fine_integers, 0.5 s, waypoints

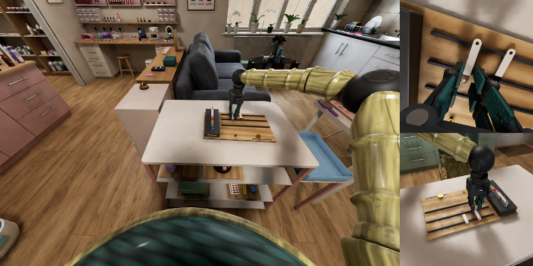R 858 -10 56, -12 -3 -99, 19 -98 0, 20. Camera 129 21 578, 69 18 -70, 26 -97 0
85757,-1044,5586,31046,3035,-1983,2015

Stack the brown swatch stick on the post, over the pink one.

84804,-1274,4118,31040,3042,-1978,2015
